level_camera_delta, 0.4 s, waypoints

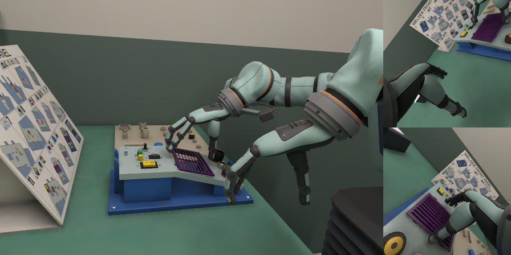R 14 220 551, -25 97 -6, -94 -26 -24, 81, tips 12 -8 104, 20 87 105, 5 87 105. L 114 190 332, 0 100 0, 100 0 -2, 81, tips 13 10 103, 17 -88 105, 3 -88 105. Base. Camera 294, 2 29 96, 100 -7 0

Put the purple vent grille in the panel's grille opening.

R499511499500501500500t500500500i500500500m500500500 L500500500t500501500i500500500m500500500
